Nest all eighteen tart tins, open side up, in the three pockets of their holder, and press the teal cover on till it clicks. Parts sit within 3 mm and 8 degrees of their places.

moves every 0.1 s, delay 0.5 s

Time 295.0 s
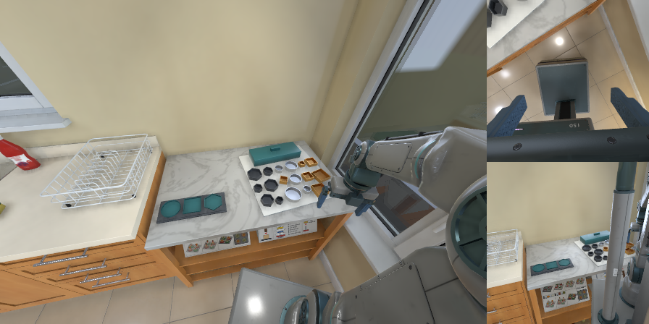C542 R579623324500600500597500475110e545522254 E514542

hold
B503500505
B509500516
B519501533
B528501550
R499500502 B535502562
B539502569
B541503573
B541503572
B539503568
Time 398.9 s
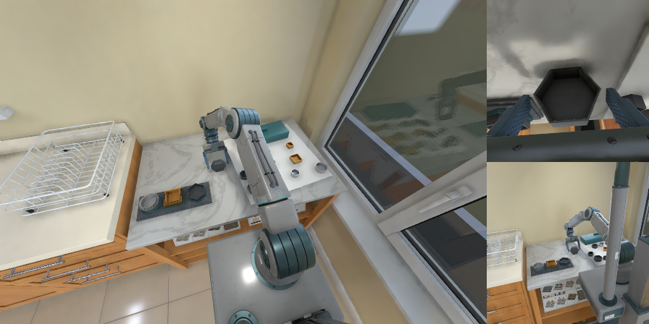C551 R466677385520578440595500531098e499585359 E485551

hold
hold
hold
hold
R500495500
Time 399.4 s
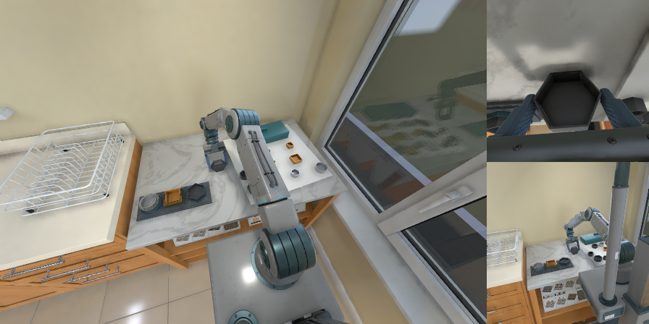C551 R466678385519578441595500531081e498585359 E485551

R500492500501500500500
R500490500504500501500
R501492500508500503500
R500494501513500505500
R500497501516500505500
R499498500518500506500
R500499501518500506500
R500499501519500506500
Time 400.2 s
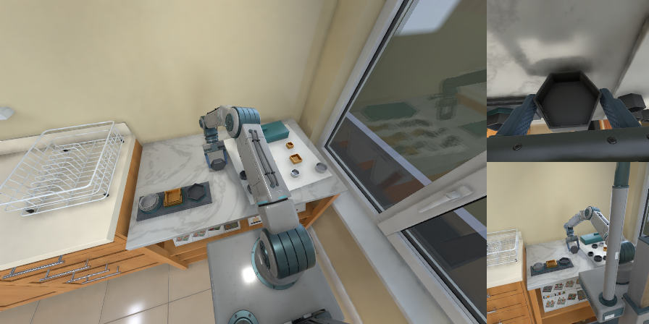C551 R466675385519580442595500531081e499582358 E485551

R500500501519500506500
R499500501518500506500
R500501501518500506500
R499502501518500507500
R499501501519500506500
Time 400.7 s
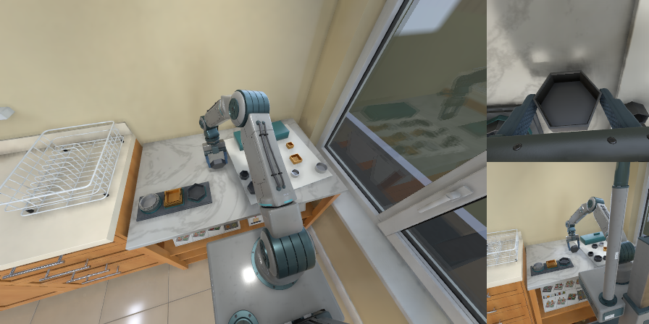C551 R466674385511594467595500531081e503564351 E485551

R500502502519500506500
R499503501519500506500
R499503501518500506500
R499503500518500506500
R499504500518500506500
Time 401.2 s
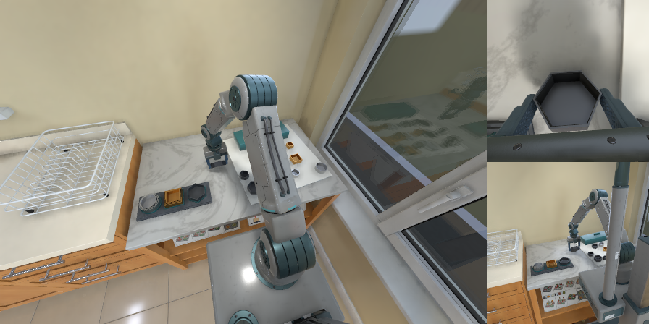C551 R465675386500600500595500531081e505551340 E485551

R499505499518500506500
R499504500519500506500
R499504502519501506500
R499503502519501506500
R500502502519500506500
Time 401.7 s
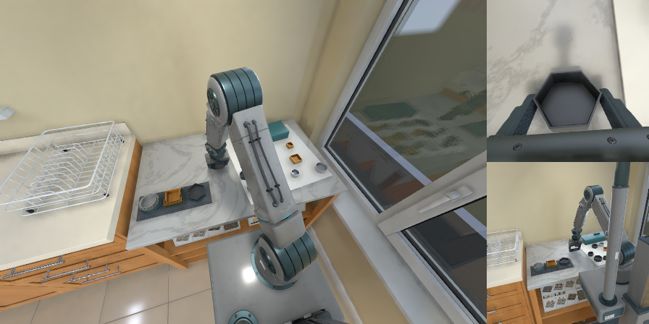C551 R465676386489594533595500531081e492544328 E485551

R501500501516500505500
R501501501512500503500
R500505500
R500509500
R500509500
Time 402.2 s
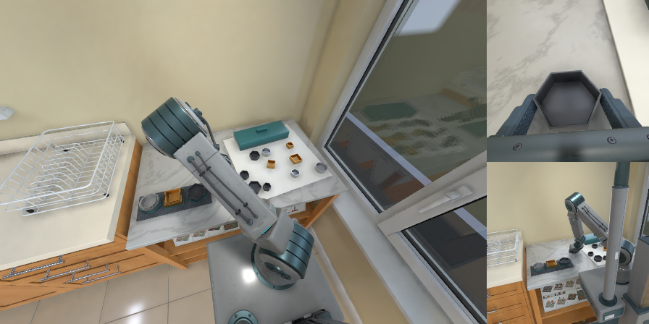C551 R465678387479576561595501531081e464554312 E485551

R501507500
R500505500
R500503500
hold
hold
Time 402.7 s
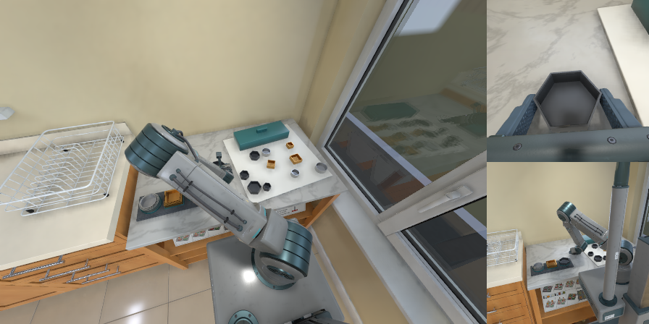C551 R465679387476563573595500531081e454565309 E485551

R500500500500500501517
hold
hold
hold
hold
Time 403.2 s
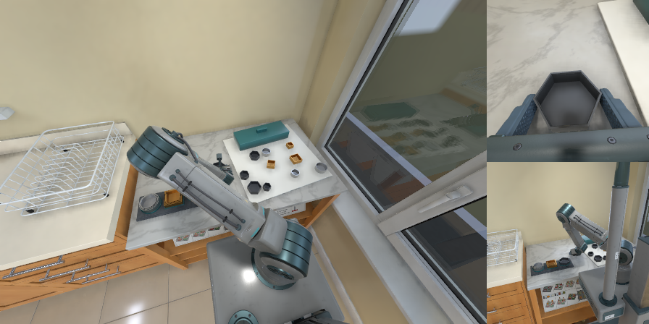C551 R465682387476564573595500531081e453567311 E485551

hold
R501499499493504499500
R501498499486508499500
R501494500483509499500
R501492500483509499500
R501490500483509498500
R501490500482509498500
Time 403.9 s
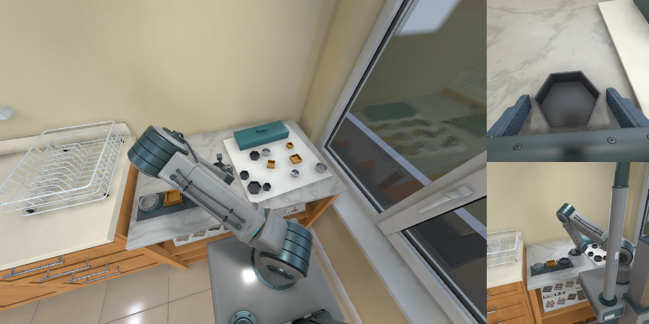C551 R465682387476564573595501531098e453567311 E485551

R501489501482509499500
R501488501482509499500
R501488500483509499500
R500488500483509499500
R500489499482509499500
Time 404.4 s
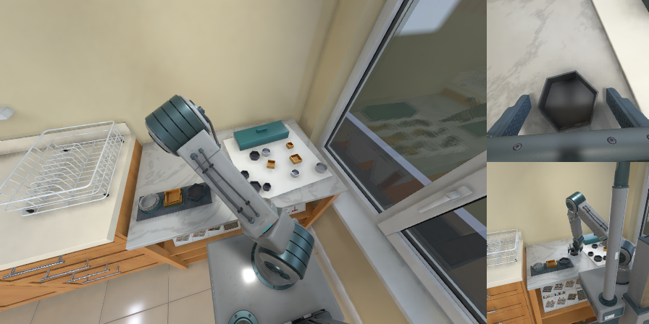C551 R465679387488584553599505513098e468552315 E485551

R500491499482509499500
R500493497482509499500
R500494497483509499500
R500497498489505500500
R500499499
